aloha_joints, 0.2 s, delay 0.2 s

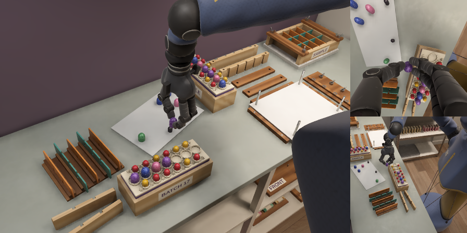R joints 125 13 -112 107 -67 28 -29, 679 72 170, 1 0 -100, -85 -53 -1, 11, tips 0 -19 176, 15 10 176, -15 17 179. Torso joints 593. Camera -24 235 866, 70 -16 -69, -18 -98 4
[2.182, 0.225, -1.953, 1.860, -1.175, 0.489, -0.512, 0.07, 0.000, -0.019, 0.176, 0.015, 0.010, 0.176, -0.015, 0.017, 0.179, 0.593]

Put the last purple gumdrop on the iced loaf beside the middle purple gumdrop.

[2.190, 0.236, -1.899, 2.025, -1.149, 0.463, -0.485, 0.00, 0.000, -0.015, 0.174, 0.015, 0.011, 0.176, -0.015, 0.011, 0.177, 0.594]
